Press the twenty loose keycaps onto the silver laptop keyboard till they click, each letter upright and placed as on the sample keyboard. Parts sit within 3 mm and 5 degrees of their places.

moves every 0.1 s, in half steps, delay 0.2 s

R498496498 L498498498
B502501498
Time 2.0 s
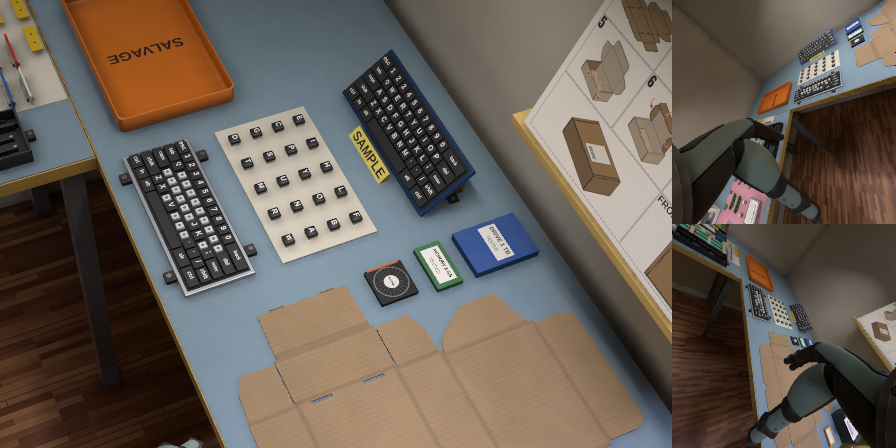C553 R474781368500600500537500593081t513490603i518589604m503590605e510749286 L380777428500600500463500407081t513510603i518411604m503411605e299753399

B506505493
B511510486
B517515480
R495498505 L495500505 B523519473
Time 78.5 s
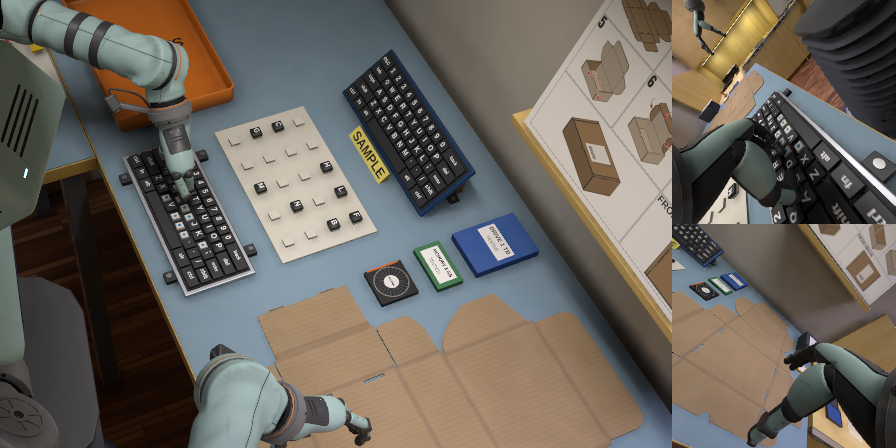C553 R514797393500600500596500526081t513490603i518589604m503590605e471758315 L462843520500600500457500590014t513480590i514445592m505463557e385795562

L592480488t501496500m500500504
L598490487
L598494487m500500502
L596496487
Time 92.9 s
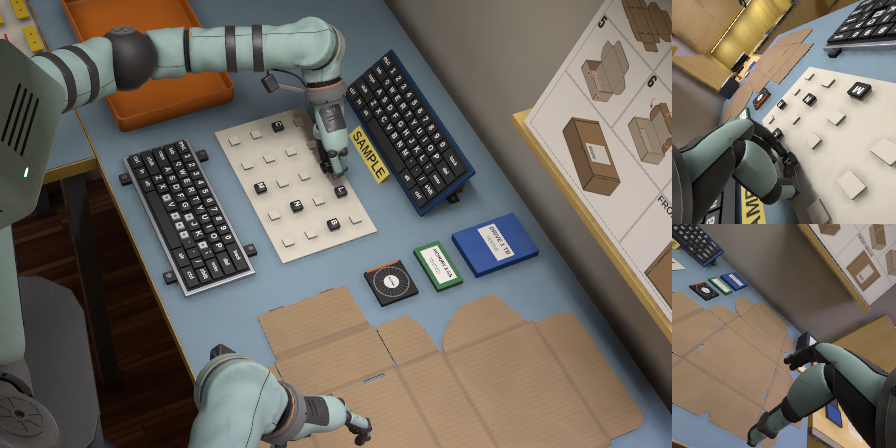C553 R515797393500600500596500526081t513490603i518589604m503590605e471758315 L520845535500600500457500590006t514474591i515448592m505463562e441801547

Lm500500497
Lt500498499i500502499
Li500502500m500500497
L498494500
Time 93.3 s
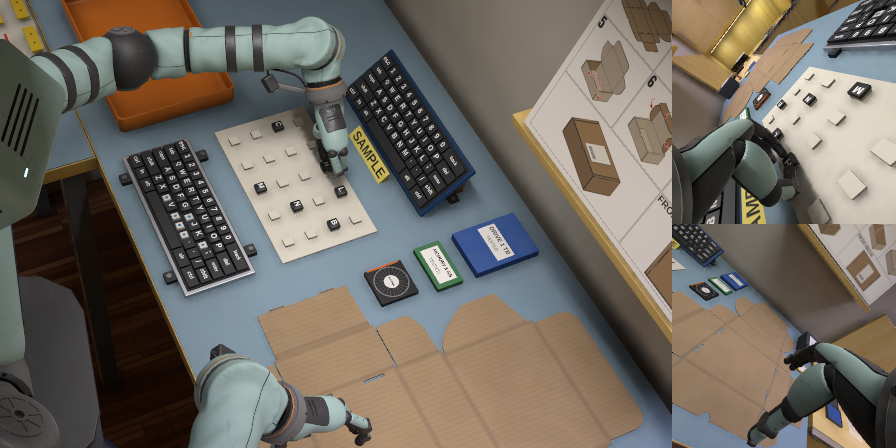C553 R515797393499600500596500526081t513490603i518589604m503590605e471758315 L520845535500600500457500590007t514475590i515449591m505463561e441801547

L496490499
L494480497t501498499m500500499
L483468491
L454468475
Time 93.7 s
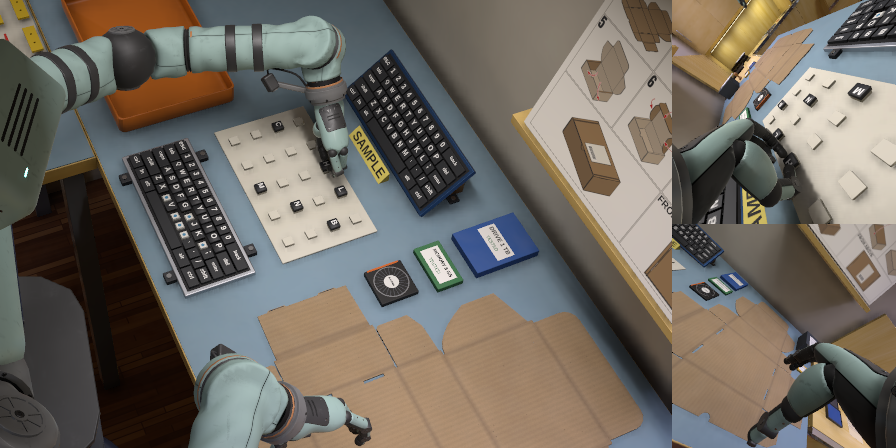C553 R515797393499600500596500526081t513490603i518589604m503590605e471758315 L520844535500600500457500590006t514475590i515450592m506463558e440801547

L424474460
L411484454
L409494453
L409500451
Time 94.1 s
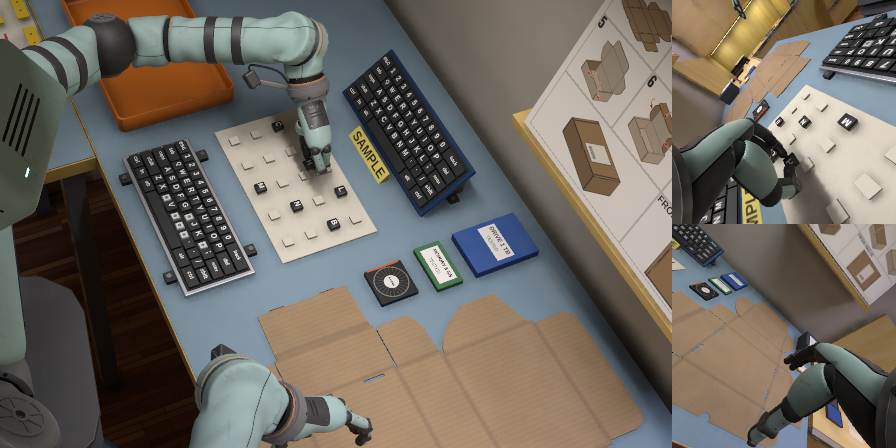C553 R515797393499600500596501526081t513490603i518589604m503590605e471758315 L511838530501600501457500590006t515475590i515450592m506463557e430800553

L411500452
L411500452e434500515
L411502452
L411504452
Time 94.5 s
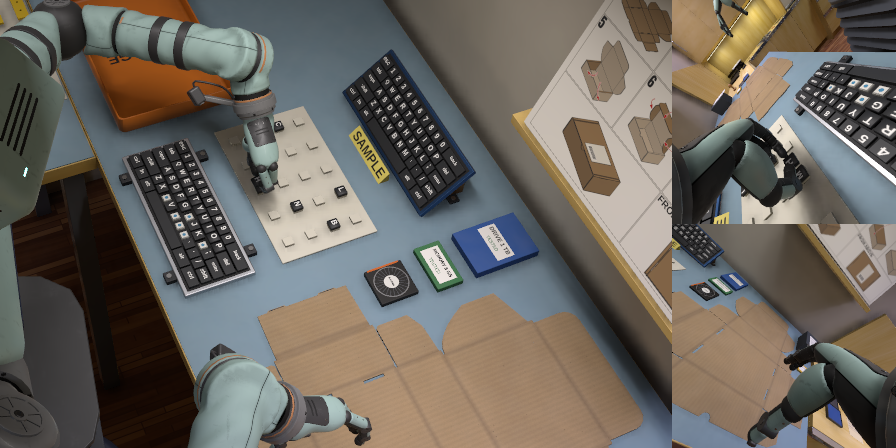C553 R514797393499600500596501526081t513490603i518589604m503590605e471758315 L491838519501600501457500590006t515475590i515450592m506463557e413799560

L416506457
L441512469
L467518482
L487520494
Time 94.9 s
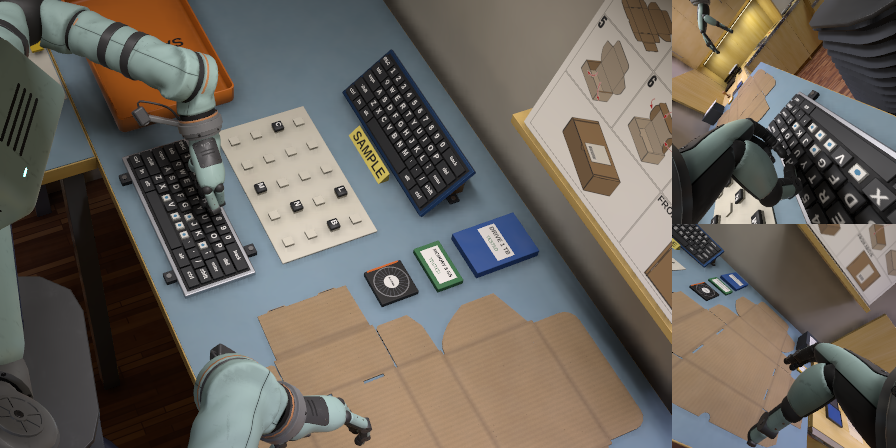C553 R514797393499600500596500526081t513490603i518589604m503590605e471758315 L472839509501600501457500590006t515475590i515450592m506463557e398797562

L496516497
hold
L498500500
hold
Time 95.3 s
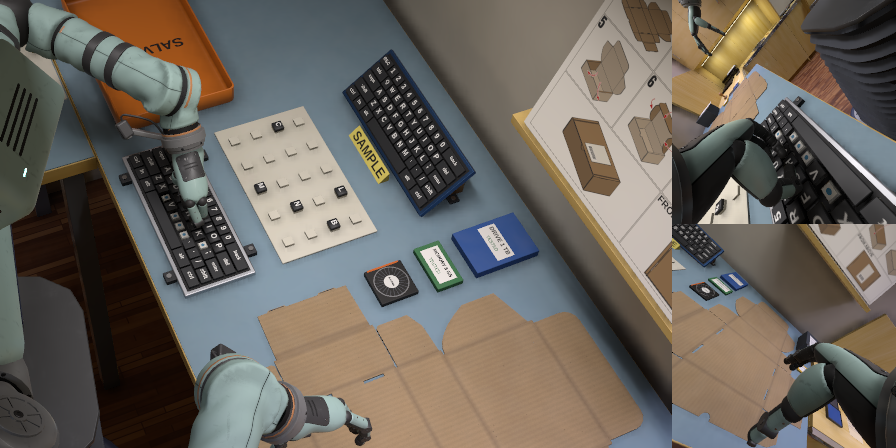C553 R515797393499600500596501526081t513490603i518589604m503590605e471758315 L468844507501600500457500590006t515475590i515450592m506463557e395799562

hold
hold
Lt500499500i500501500
Lt500501500i500499500
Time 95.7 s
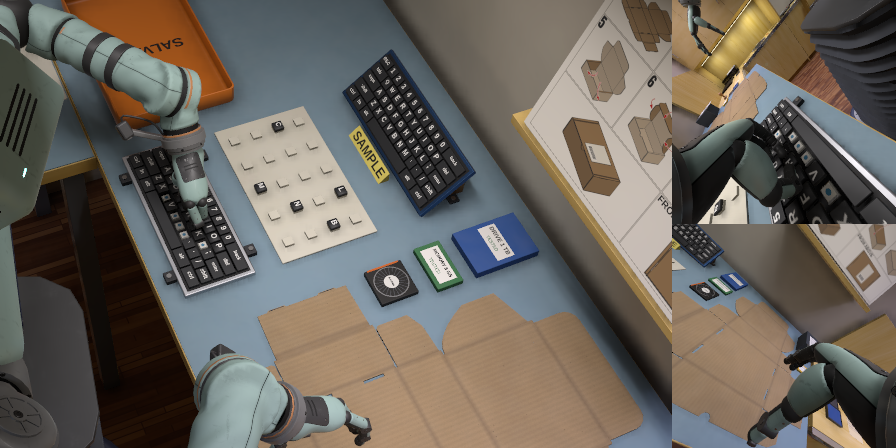C553 R514797393500600500596500526081t513490603i518589604m503590605e471758315 L468844507500600500457500590006t515474590i515449592m506463557e395799562

Lt500502500i500498500
Lt500503500i500497500
Lt500504501i500496500
Li499496501
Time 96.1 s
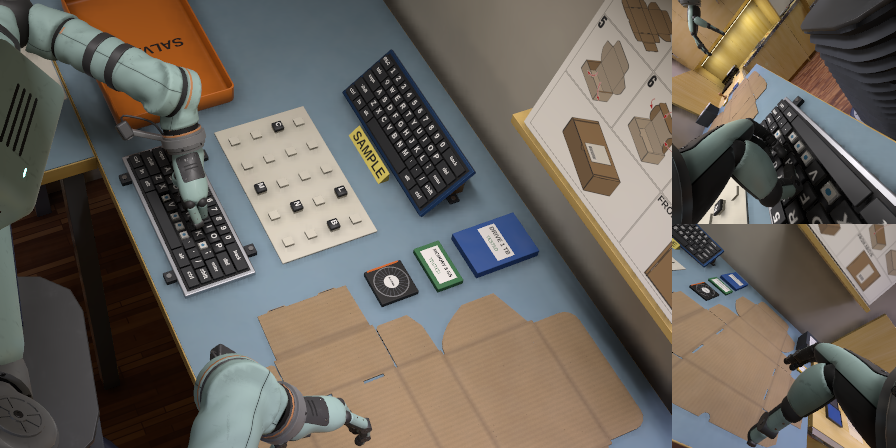C553 R514797393500600500596500526081t513490603i518589604m503590605e471758315 L468844507500600500457500590006t515475590i515449591m506463557e395799562

Lt499504501
L500496502i499497501
L502484502
L513472504
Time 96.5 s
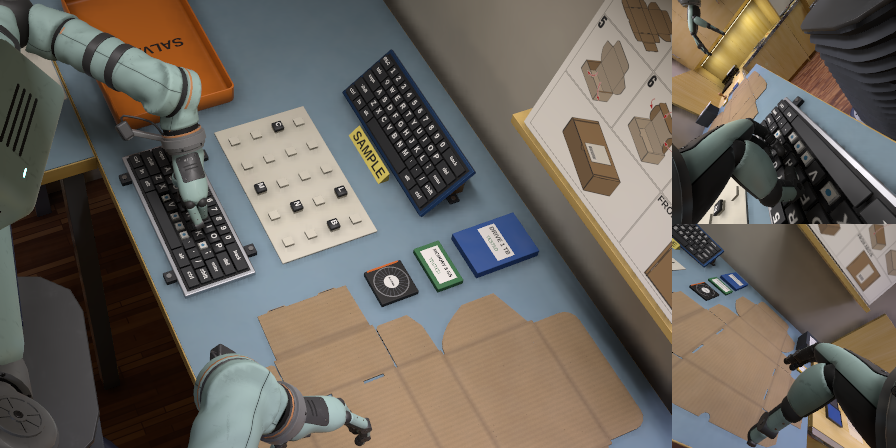C553 R514797393500600500596500526081t513490603i518589604m503590605e471758315 L468844507500600500457500590011t515478590i515446591m506463557e395799562

L549470513t500498500m500500502
L581476523m500500503
L595486527m500500504
L597494525i500500499e583524478
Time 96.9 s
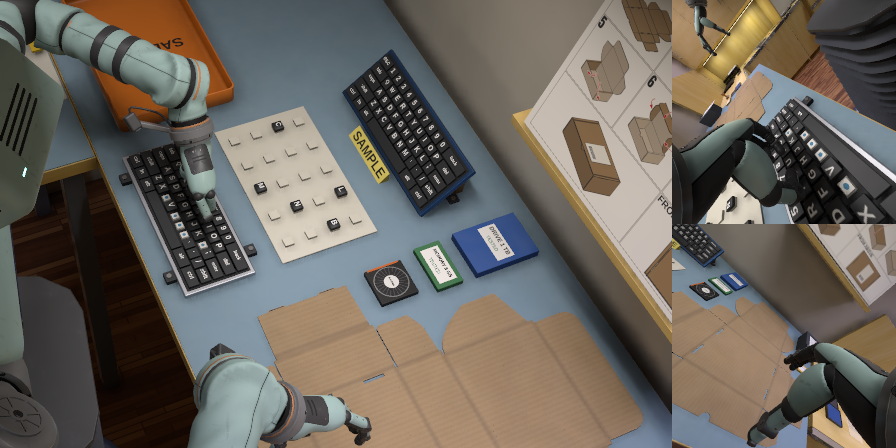C553 R514797393500600500596500526081t513490603i518589604m503590605e471758315 L473840508500600500457500590014t514480590i514443592m506463558e400798562

L595496525m500500502e582522472
L595496527
L595498527
L593500525
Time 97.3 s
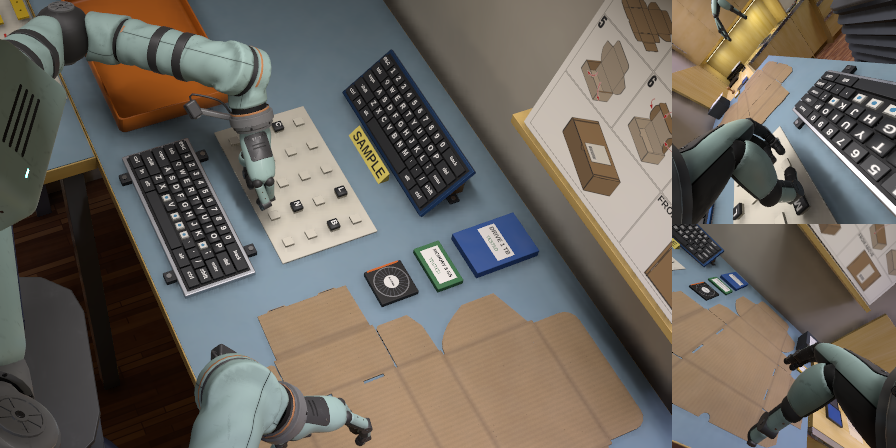C553 R515797393499600500596501526081t513490603i518589604m503590605e471758315 L495838514500600499457500590012t514478590i514443591m506463562e418802558

L595502527
L589506524
L562516515
L531524508
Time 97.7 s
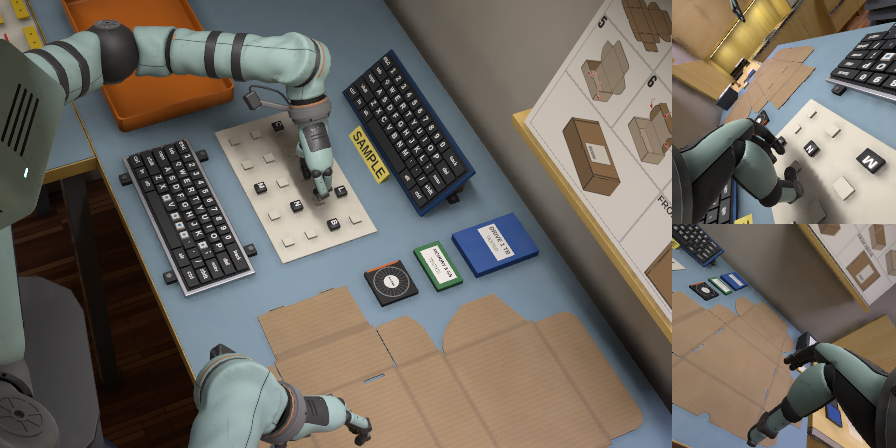C553 R515797393500600500596500526081t513490603i518589604m503590605e471758315 L516839520500600499457501590012t514478590i514443591m506463562e437801549

L511522506
L502516502
hold
L496500499
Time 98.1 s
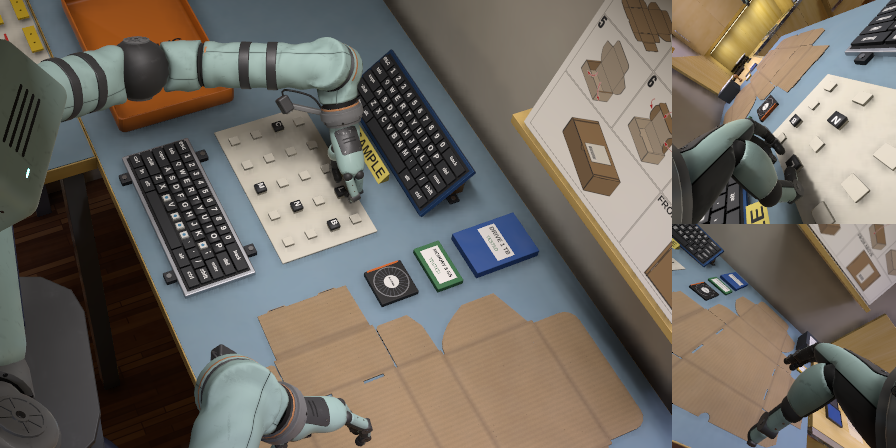C553 R515797393500600500596500526081t513490603i518589604m503590605e471758315 L526844523500600500457500590012t514478590i514443591m506463562e446802542

hold
hold
Lt500497500i500503500
Lt500495500i500504500
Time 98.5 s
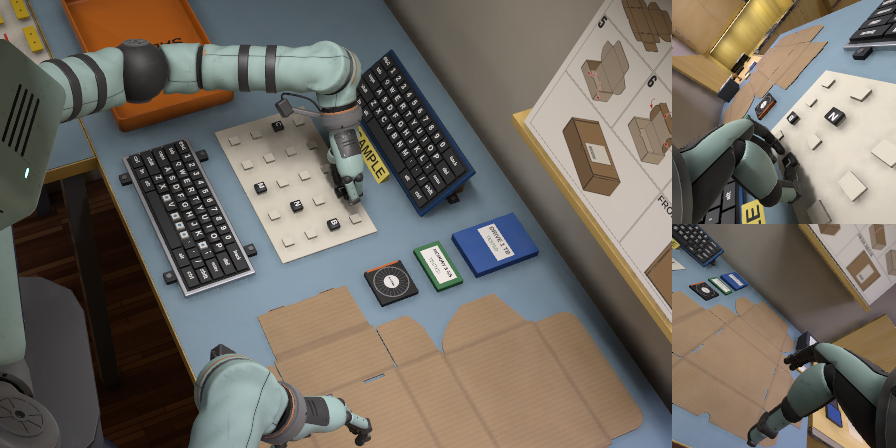C553 R515797393499600500596500526081t513490603i518589604m503590605e471758315 L526845523500600500457500590012t514478590i514443591m506463562e446802542

Li500504500
Li500505500
Li500505500
Lt500502500i500501500
Lt500501499i500501499m500500499
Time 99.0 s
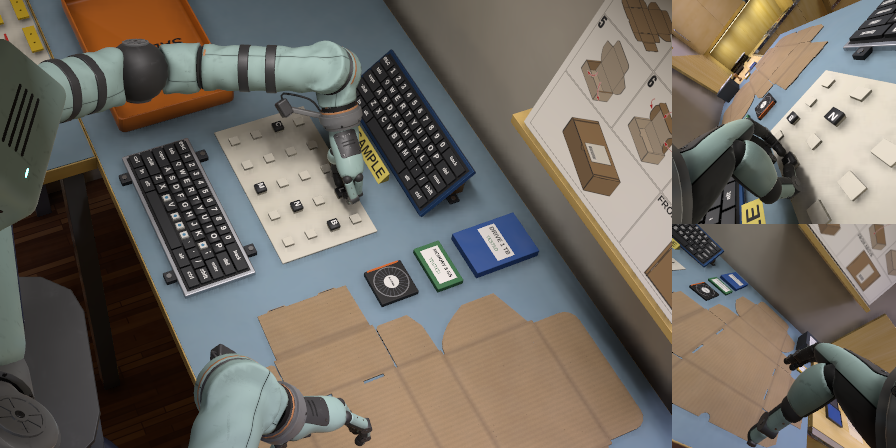C553 R515797393500600500596500526081t513490603i518589604m503590605e471758315 L526845523500600500457500590006t514473590i515448591m506463562e446802542

L498498502m500500498
Lt500498499i500502499m500500497
hold
Lm500500498
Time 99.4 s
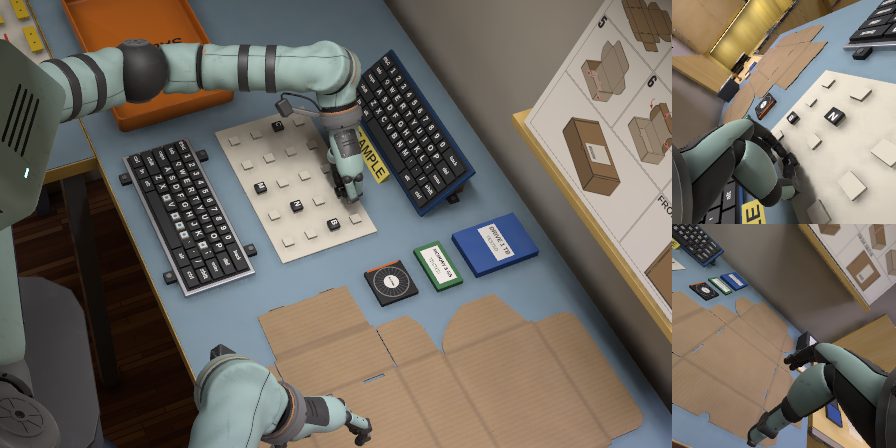C553 R515797393499600500596500526081t513490603i518589604m503590605e471758315 L526845523500600500457500590006t514475590i515449591m506463561e446802542

L498496500m500500498
L498490500
L494478497
L483468491
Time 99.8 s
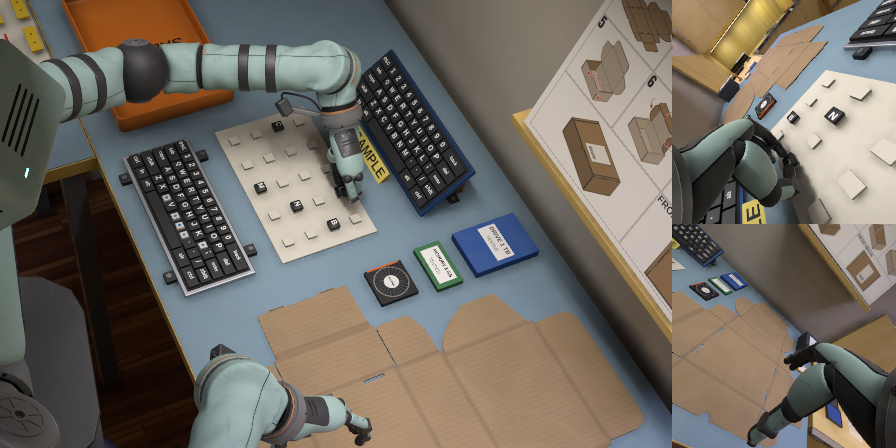C553 R515797393500600500596500526081t513490603i518589604m503590605e471758315 L526845523500600500457500590006t514474590i515449591m506463558e446802542

L452466475
L422474458
L411486452
L411494452
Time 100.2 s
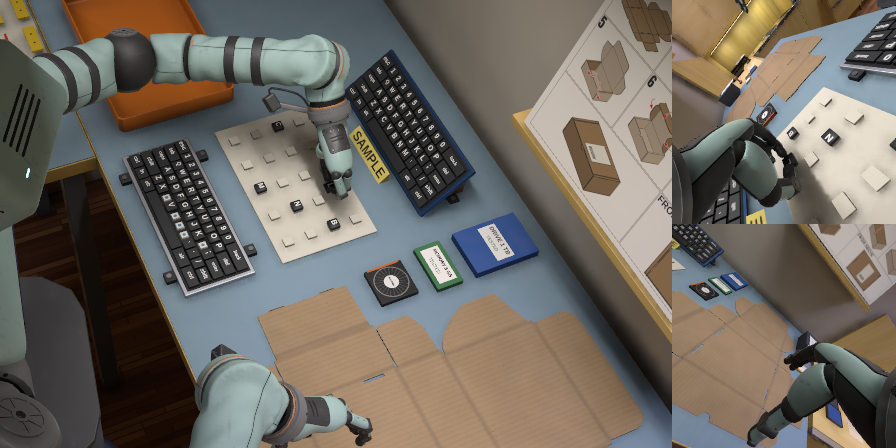C553 R515797393499600500596501526081t513490603i518589604m503590605e471758315 L519839519501600501457500590006t514474590i515449591m506463558e441801546

L411498452
L411502452
L411502452
L409502451
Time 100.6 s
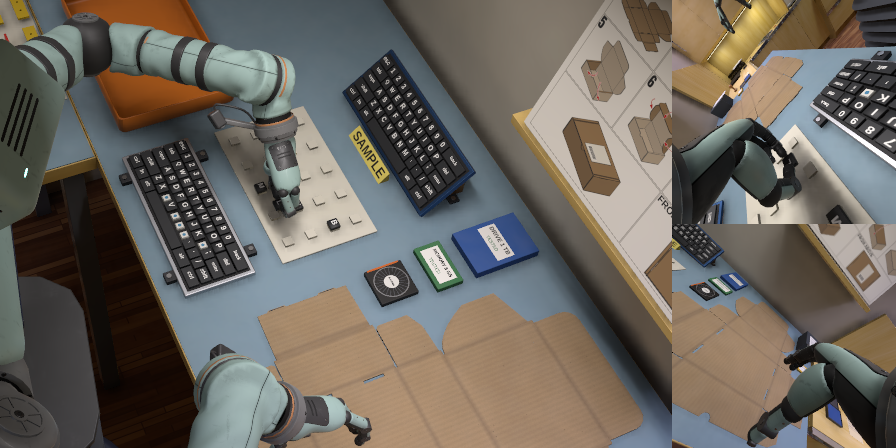C553 R514797393499600500596500526081t513490603i518589604m503590605e471758315 L500838508501600501457500590006t514474590i515449591m506463558e425803555

L411502452
L419506455e456508506
L441514467
L467520482
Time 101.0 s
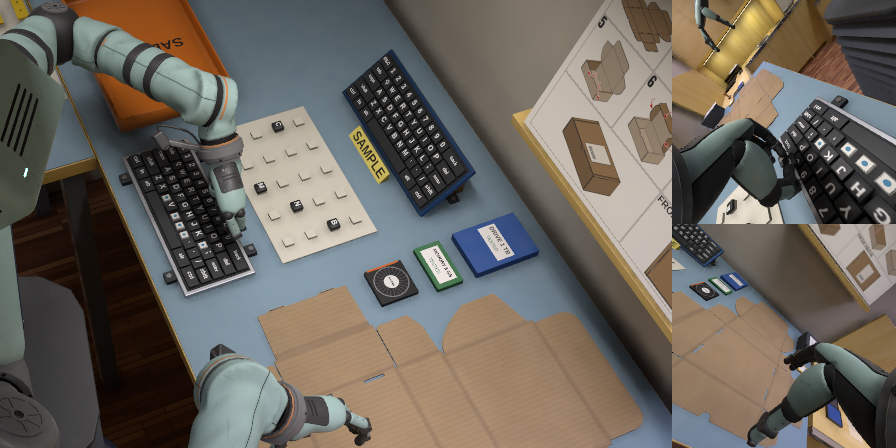C553 R514797393499600500596500526081t513490603i518589604m503590605e471758315 L480839498501600501457500590006t514474590i515449591m506463558e413802559

L485520491
L494514497
L498506500
hold
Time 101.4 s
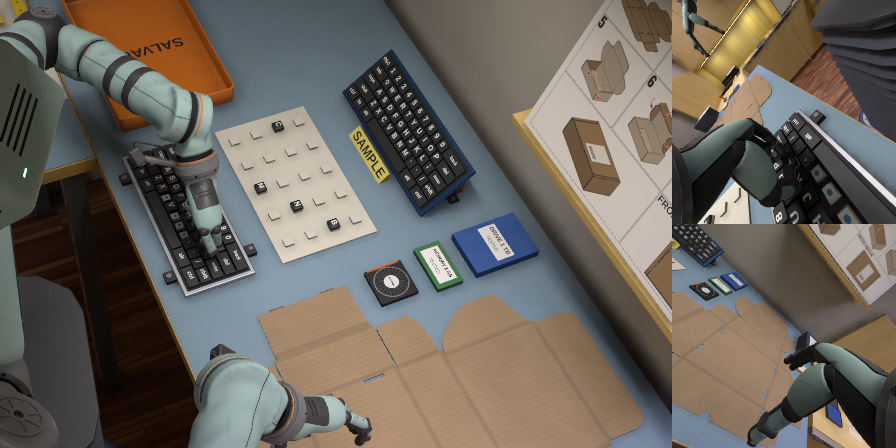C553 R515797393499600500596501526081t513490603i518589604m503590605e471758315 L474843494501600500457500590006t514474590i515449591m506463558e407805559

hold
hold
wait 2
L500500502
hold
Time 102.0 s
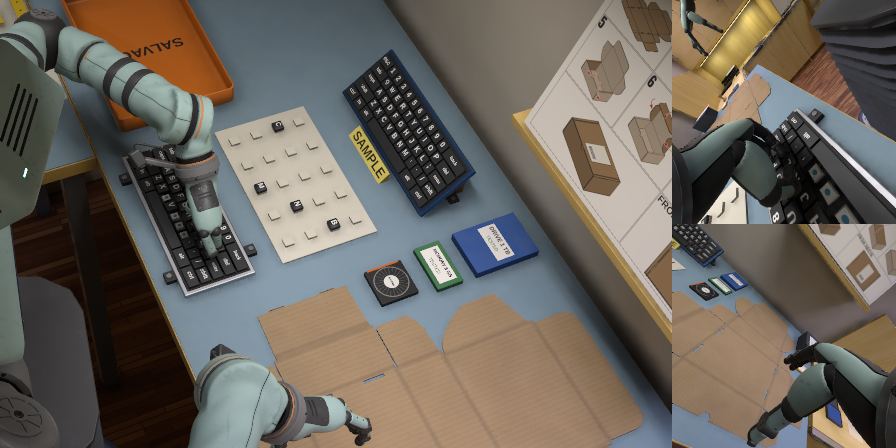C553 R515797393500600500596500526081t513490603i518589604m503590605e471758315 L474844494500600500457500590006t514474590i515449591m506463558e407806559

hold
Li500502500
Lt500499500i500501500
Lt500501500i500499500
hold
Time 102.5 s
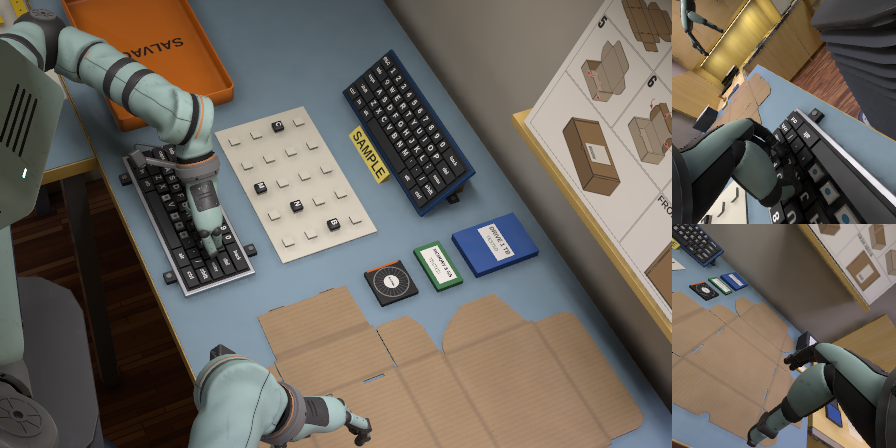C553 R514797393500600500596500526081t513490603i518589604m503590605e471758315 L474844494500600500457500590006t514474590i515449591m506463558e407806558

Lt500502500i500498500
Lt500503500i500497500
hold
Lt499503501i499497501
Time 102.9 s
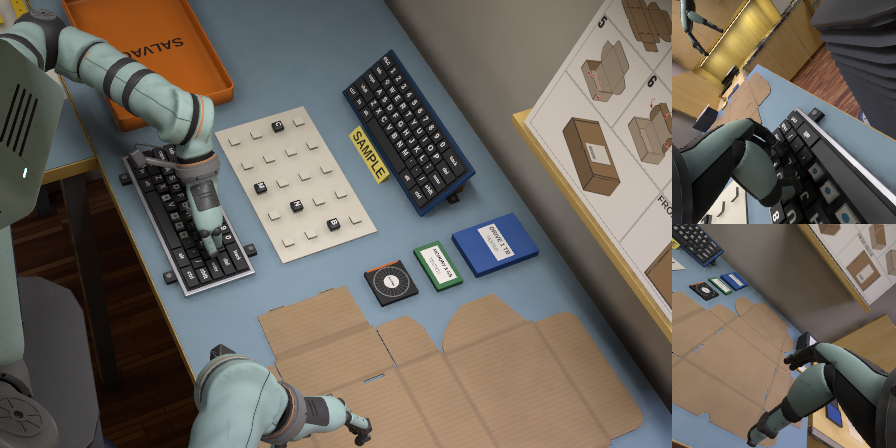C553 R515797393499600500596500526081t513490603i518589604m503590605e471758315 L474844494500600500457500590007t514475590i515449590m506463558e407806559

Li499497501
L500490502t499502501
L501478506
L511470528t501500500m500500502
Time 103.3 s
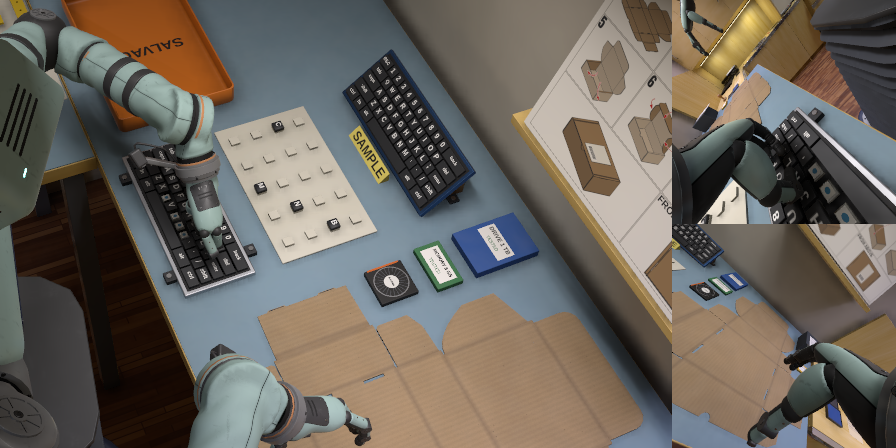C553 R514797393500600500596500526081t513490603i518589604m503590605e471758315 L474844494500600500457500590011t514478590i515445591m506463558e407806559

L524472561t501499500m500500503
L532480581m500500504
L534490585
L534496585
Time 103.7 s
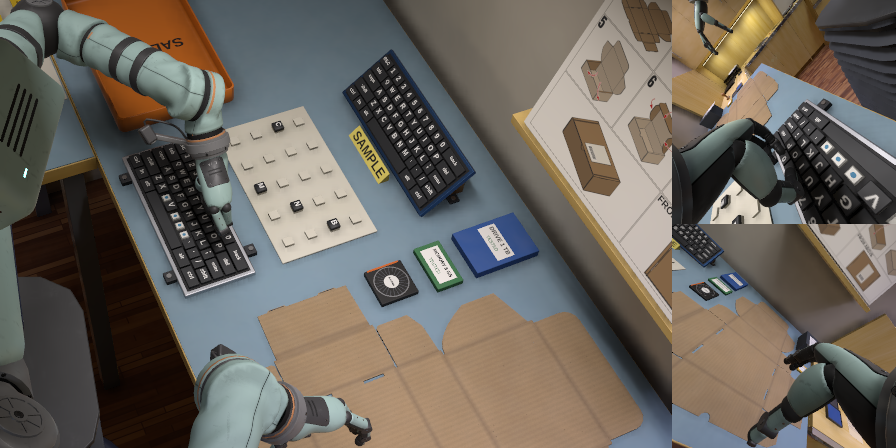C553 R515797393500600500596500526081t513490603i518589604m503590605e471758315 L478839504500600500457500590012t514478590i514444591m506464560e407801561

L536498586
L536498586m500500501
L534498583
L534500583
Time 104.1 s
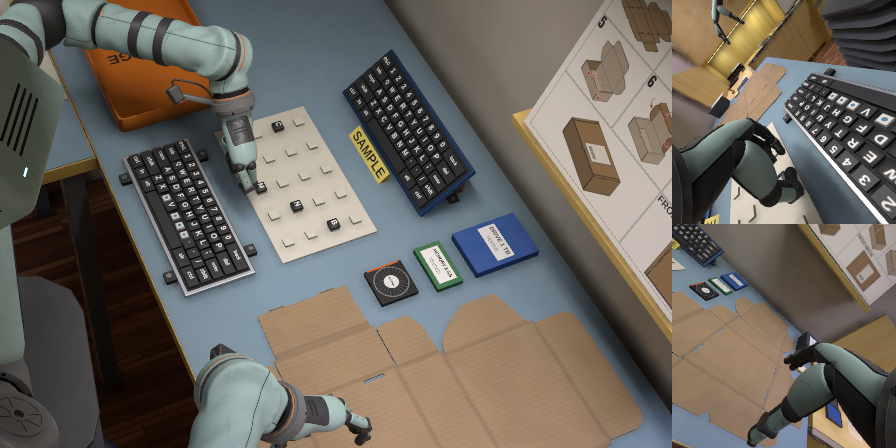C553 R515797393500600500596500526081t513490603i518589604m503590605e471758315 L486838523500600499457501590012t514478591i514444591m506463562e407797562

L536502584
L534502583
L534504583
L528510568
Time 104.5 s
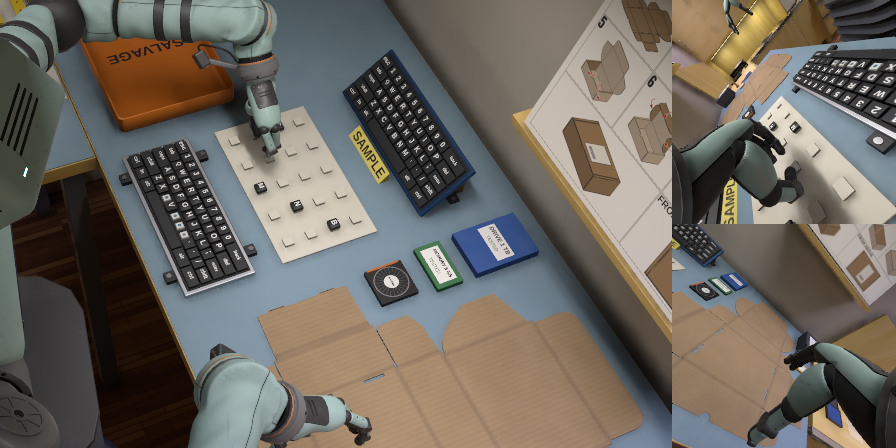C553 R514797393500600500596500526081t513490603i518589604m503590605e471758315 L495839542500600499457501590012t514478590i514444591m506464562e413797561

L517522542
L507524519
L501518506
L498510498
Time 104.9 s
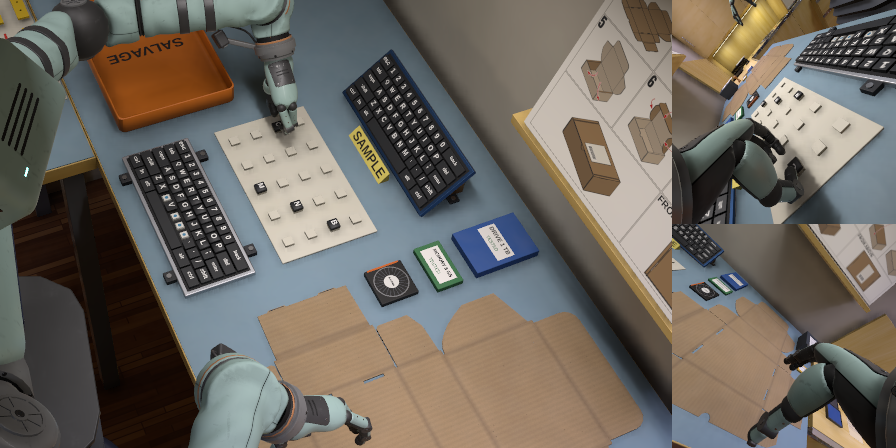C553 R515797393500600500596500526081t513490603i518589604m503590605e471758315 L500843555500600499457501590012t514478590i514444591m506464562e422798558

L498504498
hold
hold
hold
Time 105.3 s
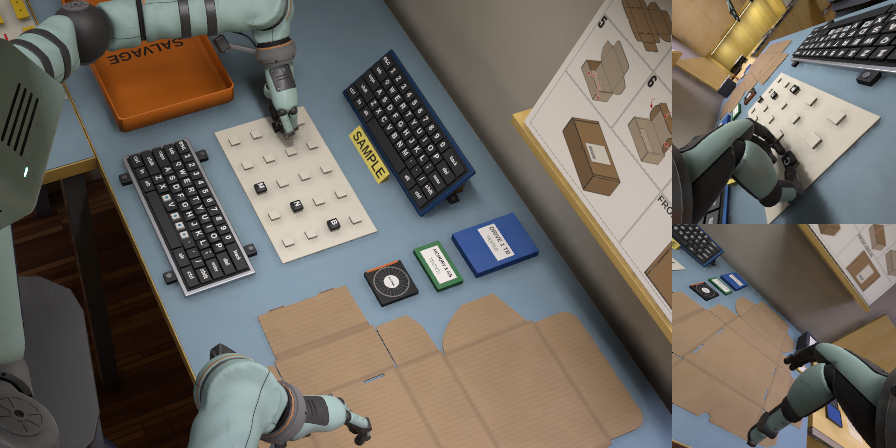C553 R514797393500600500596500526081t513490603i518589604m503590605e471758315 L500845555500600500457500590012t514478590i514444591m506464562e423799557

hold
hold
L498494498
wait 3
Lt500495500i500504500
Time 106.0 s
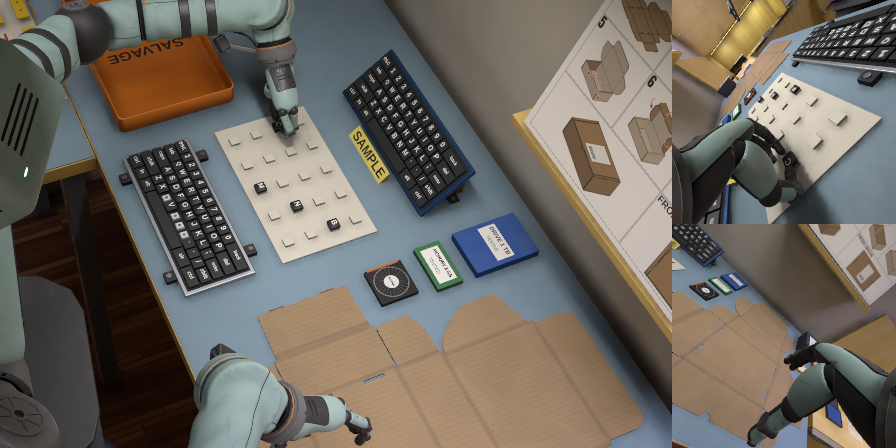C553 R515797393500600500596500526081t513490603i518589604m503590605e471758315 L500845555500600500457500590012t514478590i514444591m506464562e423799557

hold
Li500505500
Li500505500
Lt500503500i500501500
Lt500501499i500501499m500500499
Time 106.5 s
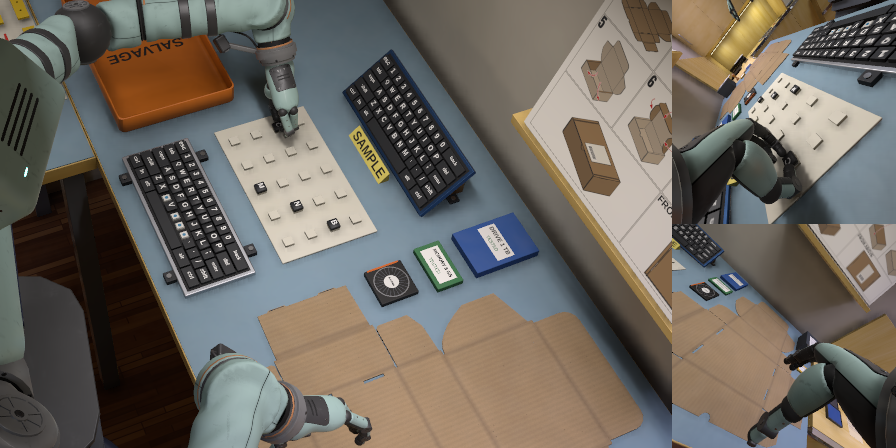C553 R514797393500600500596500526081t513490603i518589604m503590605e471758315 L500845555500600500457500590006t514474591i515448592m506464562e423799557

Lt500500499m500500497
Lt500498499i500502499
L496496499m500500497
L496494499m500500498
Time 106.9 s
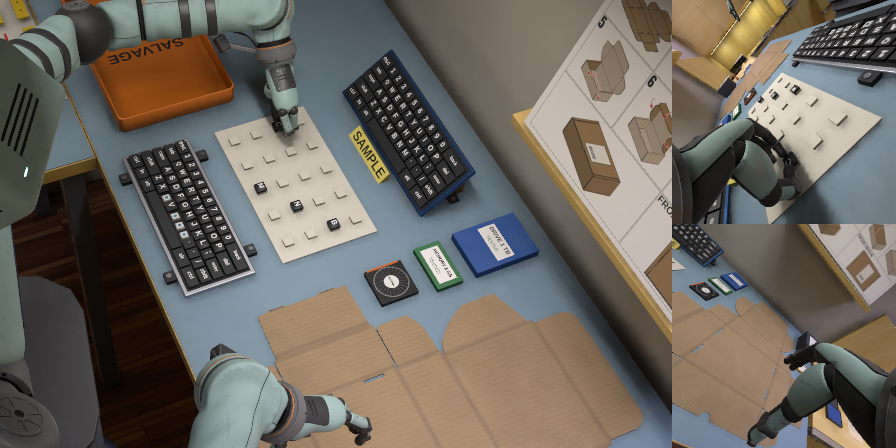C553 R515797393500600500596500526081t513490603i518589604m503590605e471758315 L500845555500600500457500590006t514475590i515449591m506463561e423799557

L496486497m500500498
L495472493
L476466477i500502500
L448470452t500498500
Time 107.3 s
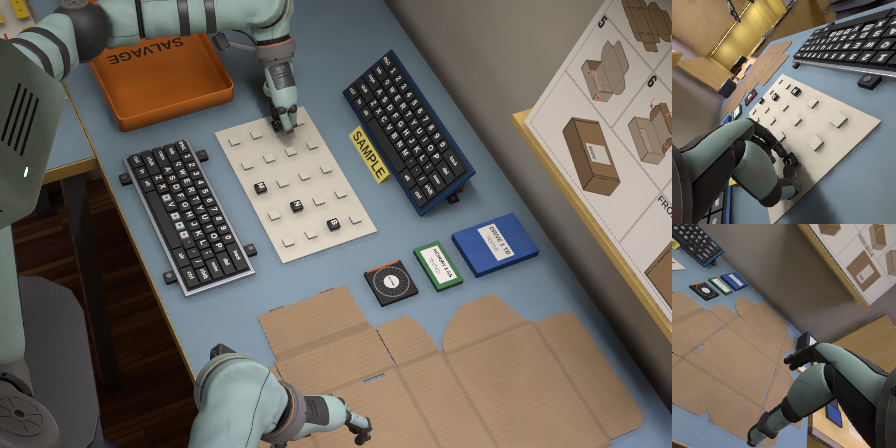C553 R515797393499600500596500526081t513490603i518589604m503590605e471758315 L500843555500600500457500590006t514475590i515449591m506463558e423799557

L430480437
L427490432
L429496432
L431500433t501497499i501503499e438494507
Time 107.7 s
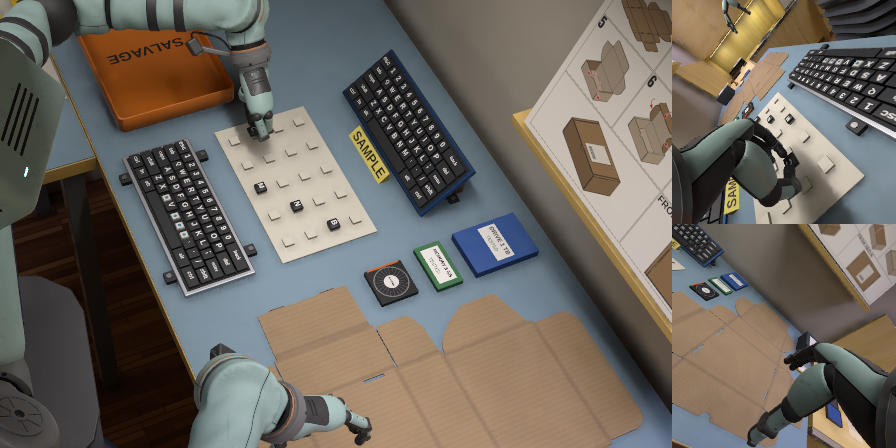C553 R514797393500600500596500526081t513490603i518589604m503590605e471758315 L489838544501600501457500590006t514475591i515450592m506463558e410795562

L429500432e442494504
L429500432
L429502432
L429504432
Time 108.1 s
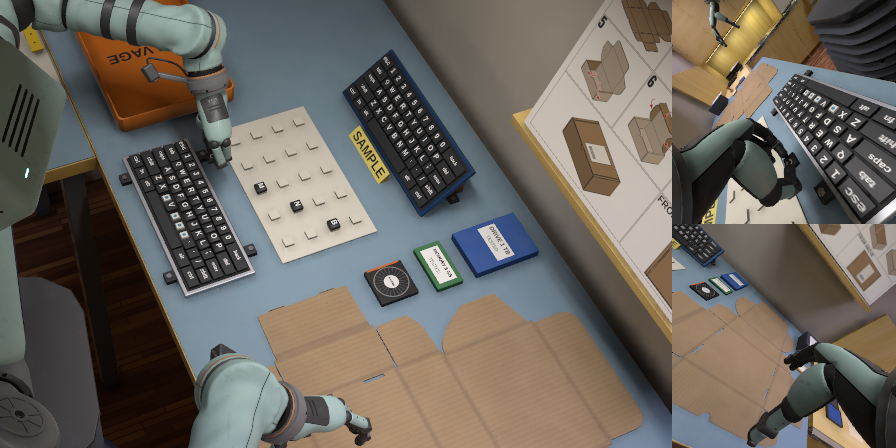C553 R515797393499600500596501526081t513490603i518589604m503590605e471758315 L473838530501600501457500590006t515475591i516450592m506463558e395793564

L441510445
L461518467
L480520484
L493518495
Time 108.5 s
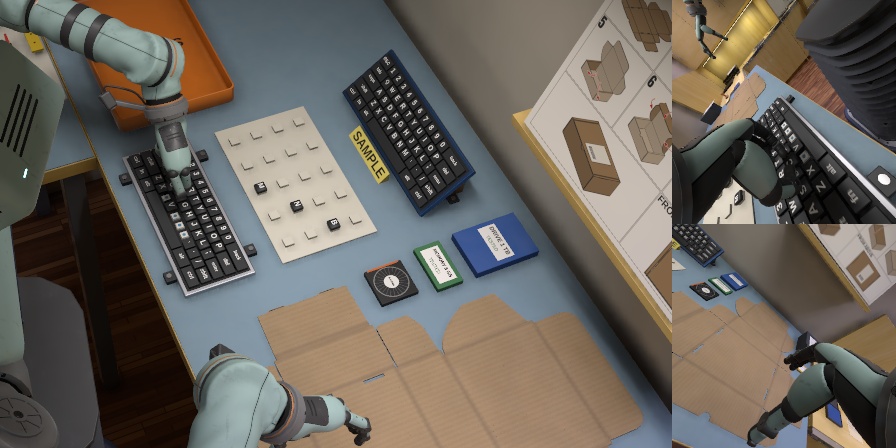C553 R514797393500600500596500526081t513490603i518589604m503590605e471758315 L460841517501600501457500590006t515475591i516450592m506463558e385789564

L498510498
L498502500
hold
hold
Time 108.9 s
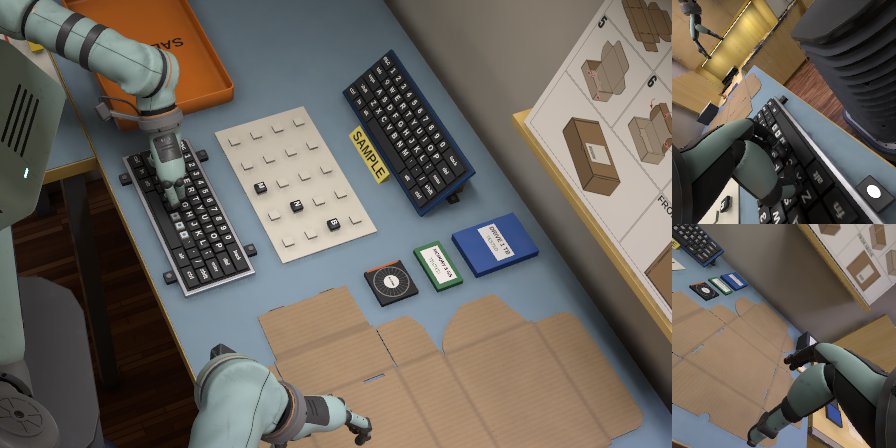C553 R515797393500600500596500526081t513490603i518589604m503590605e471758315 L459844516500600500457500590006t515475591i516450592m506463558e383791563

Lt500498499i500502499
Lt500499500i500501500
Lt500501500i500499500
Lt500502500i500498500
Lt500503500i500497500
Lt500504501i500496501
Lt500504501i500495501
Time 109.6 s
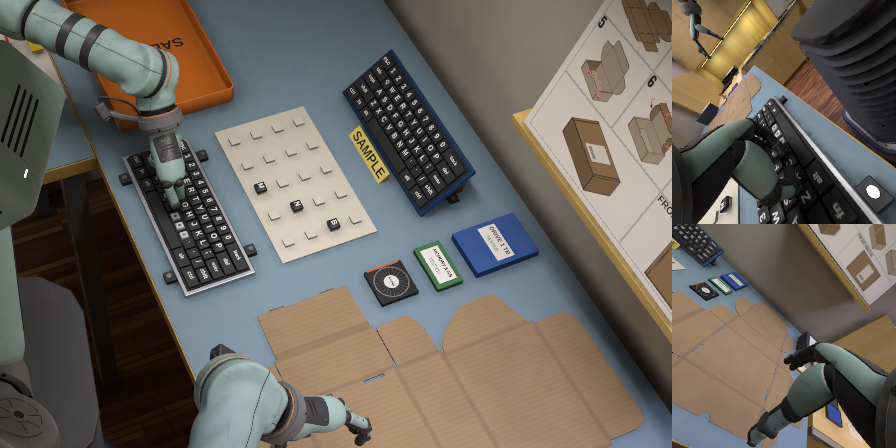C553 R515797393500600500596500526081t513490603i518589604m503590605e471758315 L459844516500600500457500590006t515475590i516450591m506463558e383791563

Lt499504501
L500496500t499504501i499496501
L504484501
L514472499
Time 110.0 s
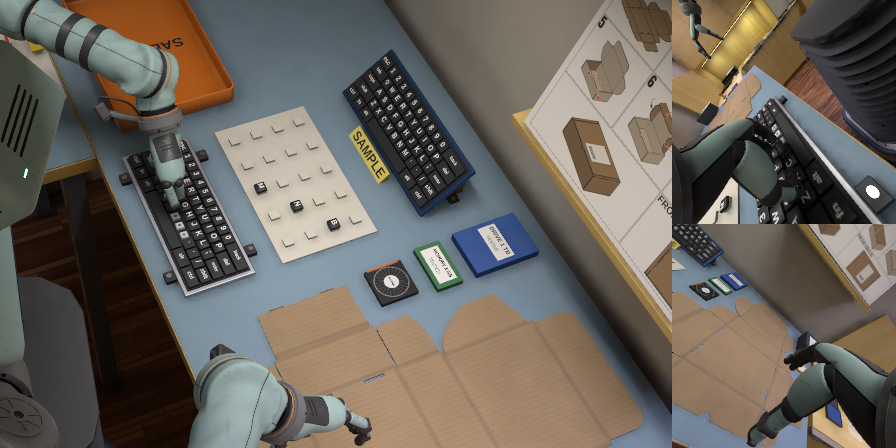C553 R514797393500600500596500526081t513490603i518589604m503590605e471758315 L459844516500600500457500590011t515478590i516446591m506463558e383791563

L544470494t500498500m500500502
L575476489t501497499m500500503
L588486487m500500504
L590492486
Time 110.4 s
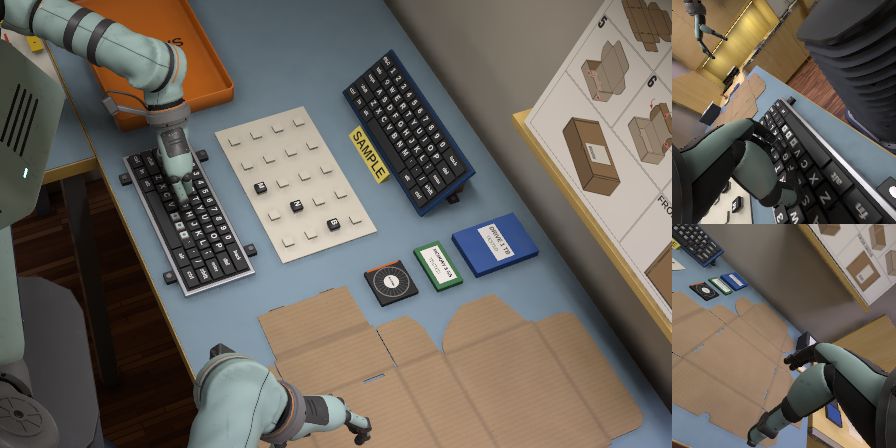C553 R514797393500600500596500526081t513490603i518589604m503590605e471758315 L464840515500600500457500590015t514481591i515443592m506464558e389791564

L588496485t500499500
L588496487
L588496487
L588498485
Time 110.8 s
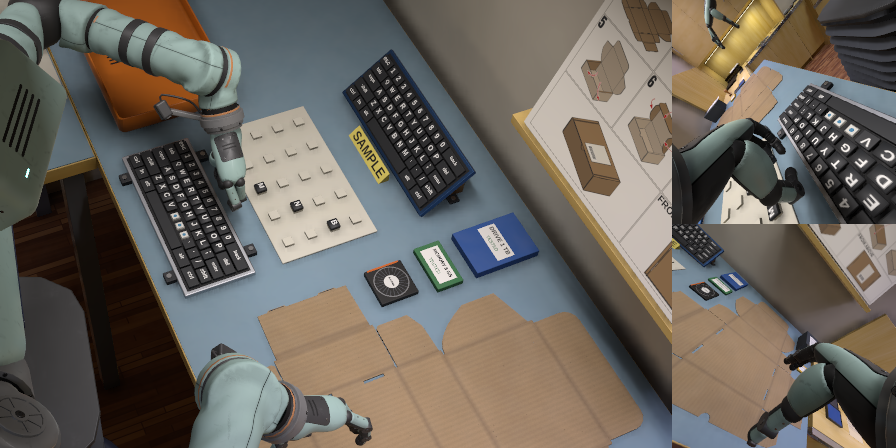C553 R515797393500600500596500526081t513490603i518589604m503590605e471758315 L484838512500600500457500590013t515478590i515443592m506464562e409798561

L588500485
L588502487
L588502487
L581506488
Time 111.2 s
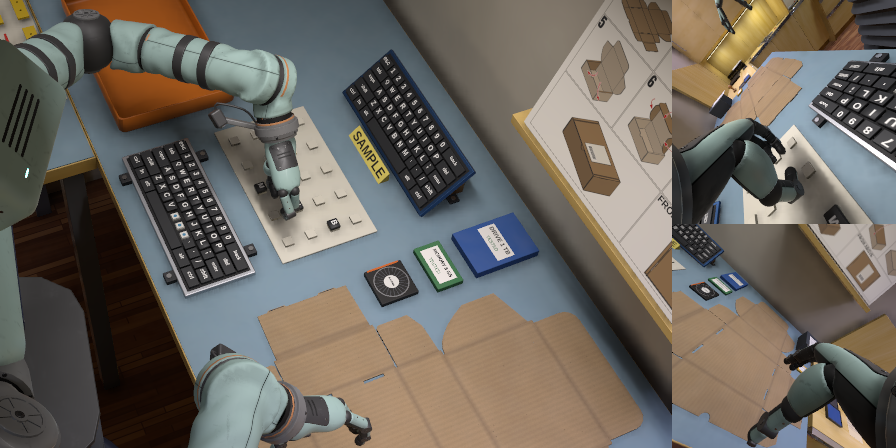C553 R515797393500600500596500526081t513490603i518589604m503590605e471758315 L504838509499600500457500590012t515478591i515443592m506464562e428802554

L558516492
L531524495
L510522500
L500516500
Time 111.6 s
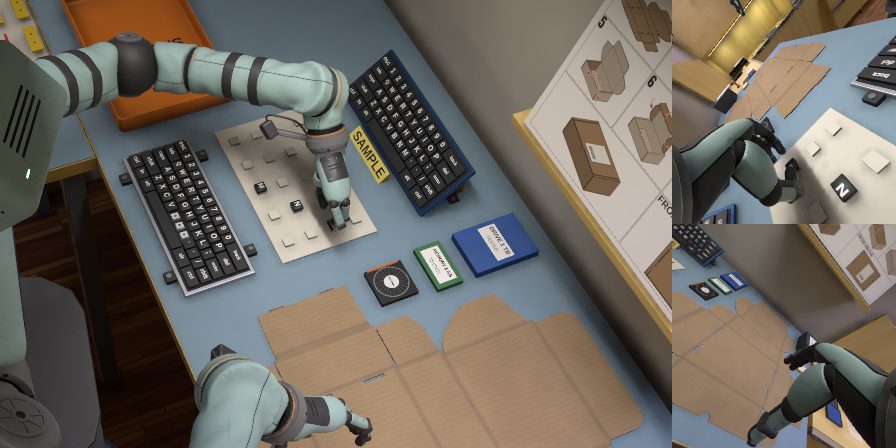C553 R515797393500600500596500526081t513490603i518589604m503590605e471758315 L521841507499600500457500590012t515478591i515443592m506464562e443803544

L498508502
hold
hold
Li500501500
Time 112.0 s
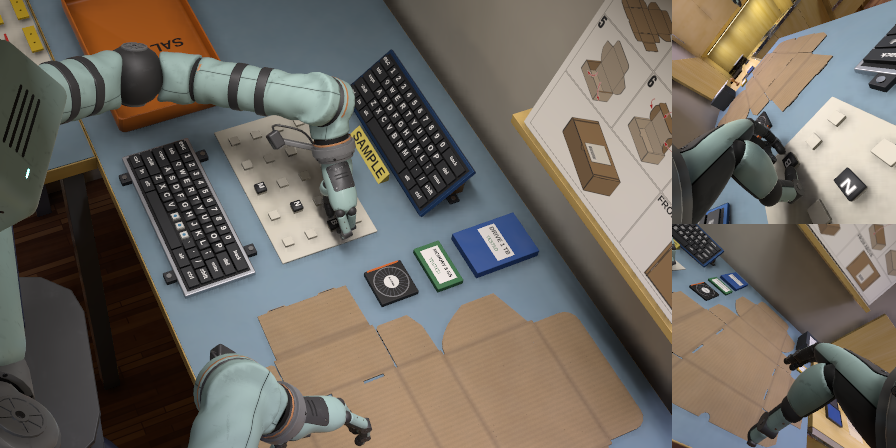C553 R514797393500600500596500526081t513490603i518589604m503590605e471758315 L523845507500600500457500590012t515478591i515443592m506464562e444805542

Lt500496500i500506500
hold
Lt500496500i500506500
Lt500497500i501506500
Lt500501499i500502499
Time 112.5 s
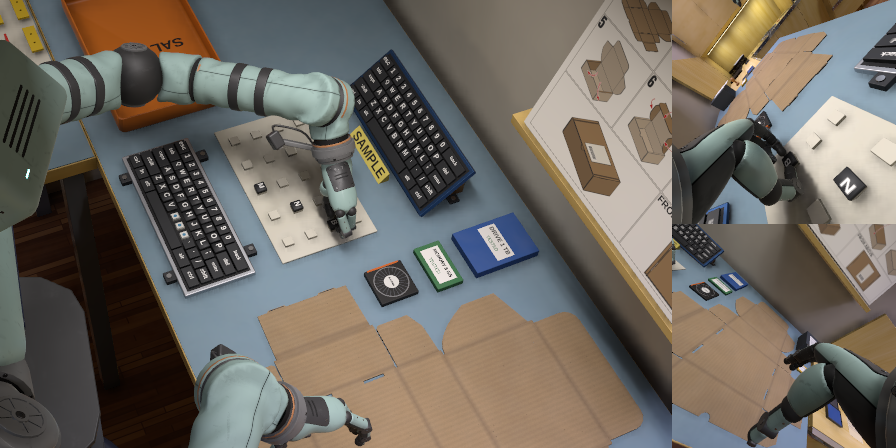C553 R515797393499600500596500526081t513490603i518589604m503590605e471758315 L523845507500600500457500590008t515476591i515448592m506464562e444805542

Lt500500499i501502498m500500499
Lm500500498
Lt500497499i500503499m500500497
L498496500
